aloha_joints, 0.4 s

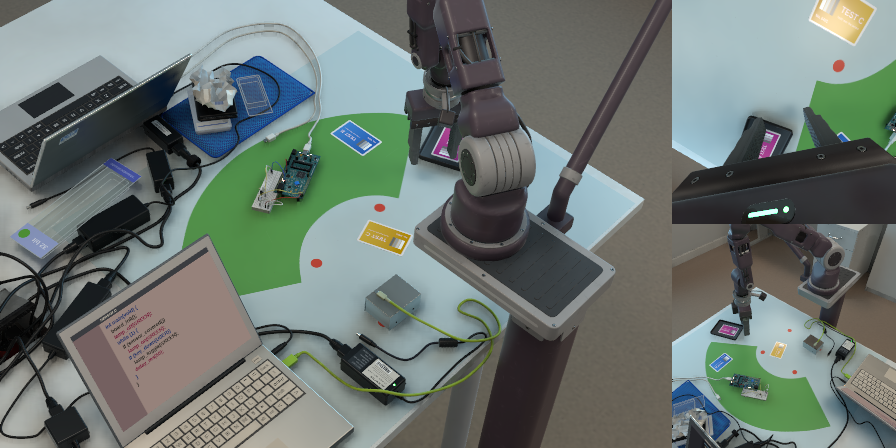R joints 29 52 -3 131 -17 -7 19, 367 -211 69, 5 -5 -100, 54 84 -1, 60. Camera -460 951 1458, 45 -49 -75, -72 -69 3
[0.498, 0.907, -0.061, 2.279, -0.301, -0.118, 0.340, 0.54]

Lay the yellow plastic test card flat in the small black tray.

[0.149, 0.936, -0.120, 2.466, -0.380, -0.184, 0.115, 0.54]
